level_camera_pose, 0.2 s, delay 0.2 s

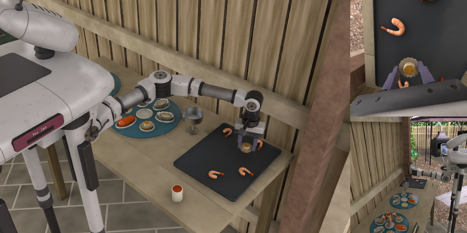R 292 992 1133, 0 100 0, -95 0 31, 48. Base. Camera 1051, 0 60 80, 100 0 0
R573748533500600500405500531048 B500500500

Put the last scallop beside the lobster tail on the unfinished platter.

R557730543500600501400500495047
